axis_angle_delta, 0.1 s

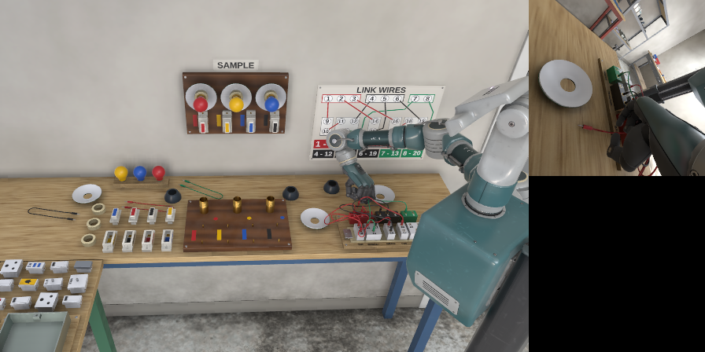R 492 -228 888, -16 26 -95, -97 -23 10, 5, tips 18 32 106, 18 62 108, 6 43 74, -10 40 66, -21 39 59. Base. Camera -188 763 1916, 59 -51 -63, -63 -78 3

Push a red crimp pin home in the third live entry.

position: 0.5 -1.0 -0.8; rotation: -0.65 -0.22 0.73 10.3; gripper: 0.8; thumb: 0.0 -0.2 0.0; index: 0.0 0.2 0.0; middle: 0.0 0.0 0.1; ring: 0.0 0.0 0.0; little: 0.0 0.0 0.0
base: 0.0 0.0 0.0
